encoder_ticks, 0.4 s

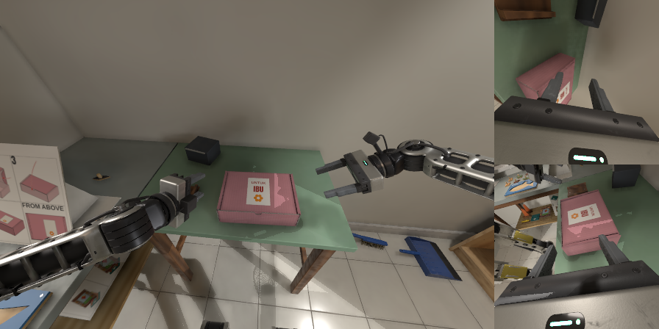R joints 74 62 -89 86 -34 62 -90, 463 -194 156, -1 87 -50, 100 0 0, 80. L joints 17 58 -48 139 -4 -57 153, 429 164 149, 87 -24 -43, 42 -12 90, 50. Torso joints 374. Base. Head 4 41. Camera 124 6 505, 75 5 -66, 7 -100 0
2887,2748,1032,3025,1664,2750,1021,80,2238,2711,1507,3630,2007,1396,3785,50,374,0,0,2048,2093,2517

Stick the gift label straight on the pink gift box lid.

done
